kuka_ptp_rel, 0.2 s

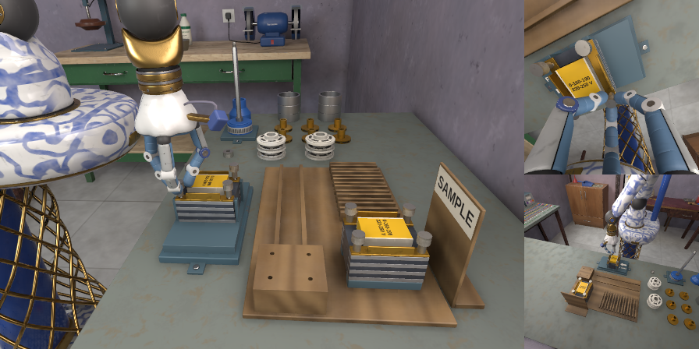R joints -22 36 -49 135 56 33 70, 358 -115 94, 0 1 -100, -79 -61 0, 12, tips 0 -15 146, 11 7 146, -12 7 146. Torso joints 576. Base. Camera 541 -579 355, -9 88 -47, 100 8 -3

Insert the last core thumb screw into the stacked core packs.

PTP_REL {A1 -4.07, A2 3.49, A3 -5.11, A4 0.01, A5 5.07, A6 3.67, A7 21.18}
GRIP(0.0)
